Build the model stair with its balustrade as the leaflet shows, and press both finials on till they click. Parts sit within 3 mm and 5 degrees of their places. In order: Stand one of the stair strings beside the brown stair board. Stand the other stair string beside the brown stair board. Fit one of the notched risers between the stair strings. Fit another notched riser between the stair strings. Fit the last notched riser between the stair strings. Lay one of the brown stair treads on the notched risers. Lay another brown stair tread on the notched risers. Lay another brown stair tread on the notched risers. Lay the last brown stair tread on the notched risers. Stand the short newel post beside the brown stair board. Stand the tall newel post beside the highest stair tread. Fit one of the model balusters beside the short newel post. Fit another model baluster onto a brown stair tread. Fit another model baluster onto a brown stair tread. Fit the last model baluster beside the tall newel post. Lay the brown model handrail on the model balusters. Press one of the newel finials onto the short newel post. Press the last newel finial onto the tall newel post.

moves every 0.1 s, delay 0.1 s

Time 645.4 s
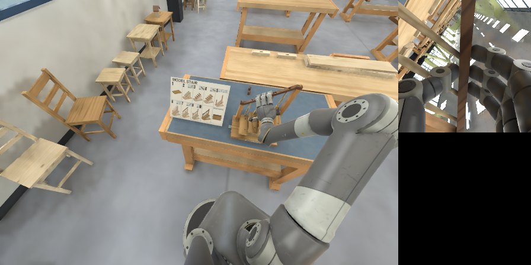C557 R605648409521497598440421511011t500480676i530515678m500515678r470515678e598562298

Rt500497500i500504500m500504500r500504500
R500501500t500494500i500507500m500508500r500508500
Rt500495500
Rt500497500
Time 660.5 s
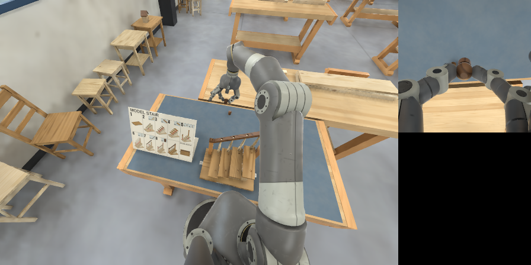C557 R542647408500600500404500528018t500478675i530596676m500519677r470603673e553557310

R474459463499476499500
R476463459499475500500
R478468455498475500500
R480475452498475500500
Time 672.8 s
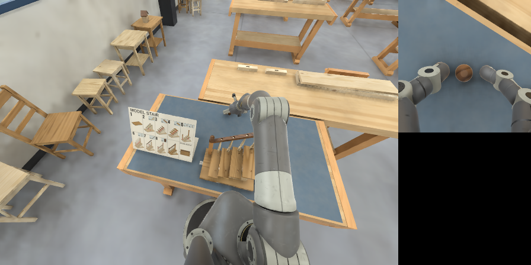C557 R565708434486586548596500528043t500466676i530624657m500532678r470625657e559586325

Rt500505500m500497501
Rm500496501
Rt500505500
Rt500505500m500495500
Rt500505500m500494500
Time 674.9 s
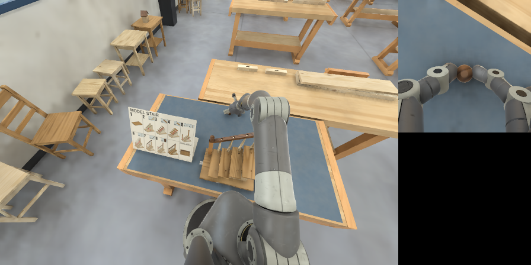C557 R565707434486586548596500528018t500478675i530603673m500520677r470604672e559584325

R502477493500498500500
R503469486500496500500r500496502
R505463478499494500500
R507461469499491500500i500499500r500496501
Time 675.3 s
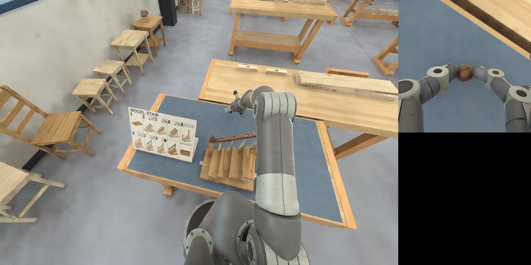C557 R566696429484586548595499532018t500478675i530597676m500520677r470598675e560572319

R507461464499489501500
R509460461499488501500
R509460459499487500500i500498500r500499500
R508461458499487500500
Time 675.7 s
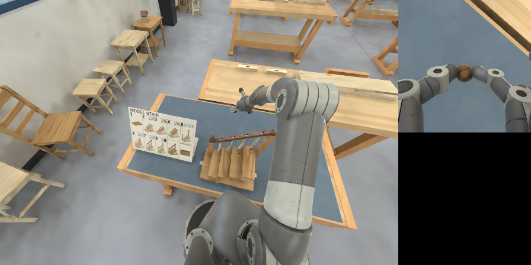C557 R569678413477586545588499547018t500478675i530596676m500519677r470595676e567554305

R507461458499487501500
R508461459499487501500
R509461459499487501500
R509461459498487501500
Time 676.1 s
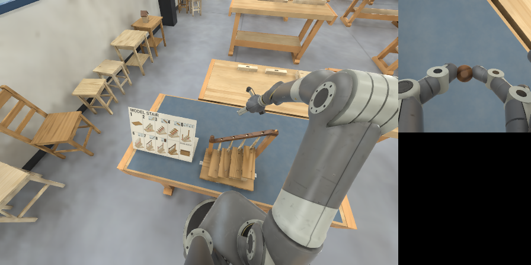C557 R572661395469586540578499563018t500478675i530594676m500519677r470594676e571540289

R508460459498487501500
R508461459499487500500
R508461459499487500500
R508461459498488501500
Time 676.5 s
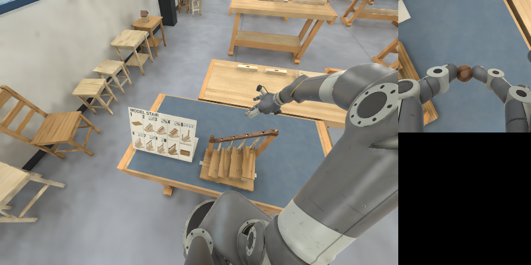C557 R576643376463586534565498576018t500478675i530594676m500519677r470594676e570531273

R509460459498488501500
R509461459499487501500
R508460459499487501500
R508460459498487500500
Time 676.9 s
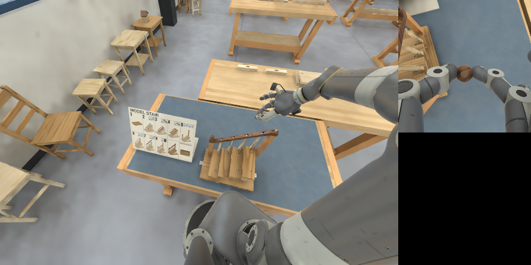C557 R579626358457586527550498587018t500478675i530594676m500519677r470594676e566525259

R508461460498487500500
R508463462499487501500
R508467464499488501500
R507477470498490501500
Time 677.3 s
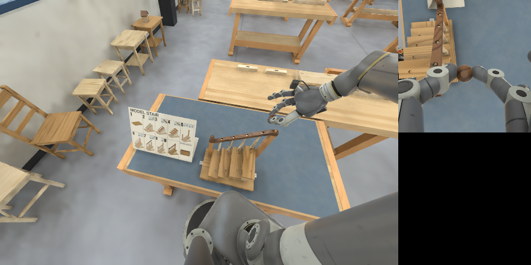C557 R582609341453586518533498594018t500478675i530594676m500519677r470594676e562522248

R505488477498493501500
R503499486498495500500
R502505492499497500500
R501507497
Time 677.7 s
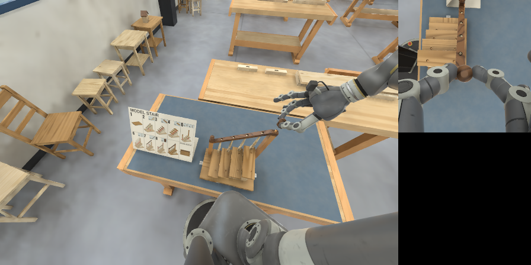C557 R584605332452587513524499597018t500478675i530594676m500519677r470594676e560521246

R501506499
R500504500
hold
R500500500
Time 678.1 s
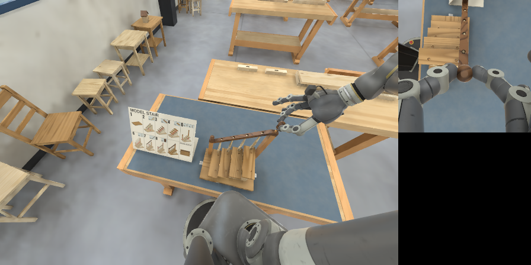C557 R584607331451586512524500597018t500478675i530594676m500519677r470594676e561521246

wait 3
R500501499
R500505499
R500508499
R500508500
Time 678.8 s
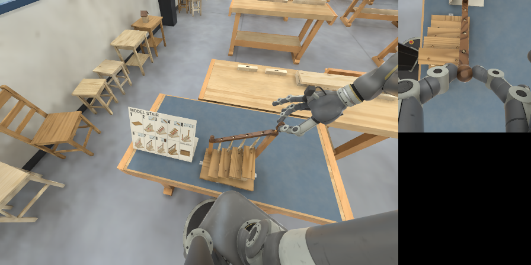C557 R584609331451586512524500597018t500478675i530594676m500519677r470594676e561522246

R500506500
R500504500
R500502500
R500502500
